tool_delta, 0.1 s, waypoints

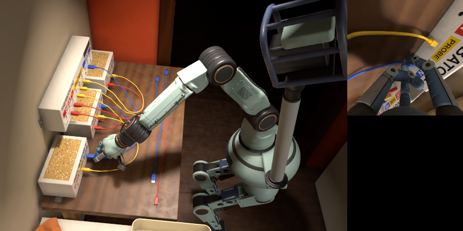R -212 1101 748, -61 79 6, -79 -62 6, 16, tips 0 29 101, 10 4 147, -9 4 147. Base. Camera 1129, 5 74 67, 100 -7 0

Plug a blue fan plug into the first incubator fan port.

R500504502500500500485t500500501i492498496m507498496 B500500500
